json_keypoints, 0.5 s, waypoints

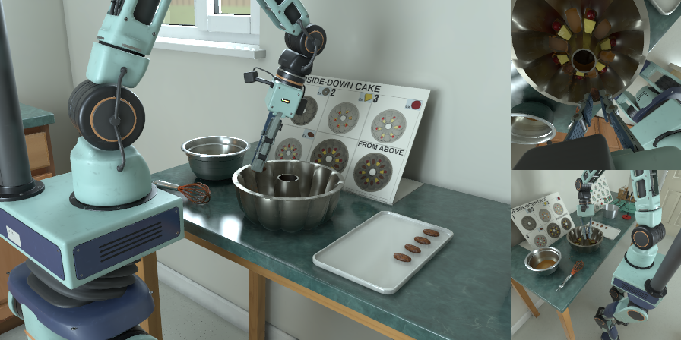R 372 -41 135, -24 23 -94, -72 -69 1, 18. Base. Camera -386 -697 473, 71 62 -34, 66 -75 0
{"arm": {"points": [401.5, -68.7, 248.3, 386.2, -27.4, 135.1, 358.7, -53.9, 135.6]}, "base": [0.0, 0.0, 0.000]}

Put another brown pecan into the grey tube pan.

{"arm": {"points": [401.0, -69.4, 241.3, 385.2, -27.8, 128.4, 359.4, -52.6, 128.5]}, "base": [-0.2, 0.1, 0.000]}
